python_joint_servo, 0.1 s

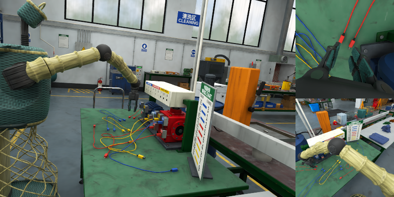R joints 115 -18 32 60 -27 -64 160, 831 216 86, -6 -9 -99, 90 -43 -1, 36. Torso joints 581. Base. Camera 389 -1522 533, 31 93 -18, 95 -29 10
arm.servo_j([2.001, -0.311, 0.553, 1.052, -0.480, -1.117, 2.797])
arm.gripper.move(0.036)
torso.move(0.581)
base.move(0.000, 0.000, 0.000)

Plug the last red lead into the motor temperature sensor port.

arm.servo_j([1.901, -0.357, 0.511, 0.876, -0.461, -1.167, 2.822])
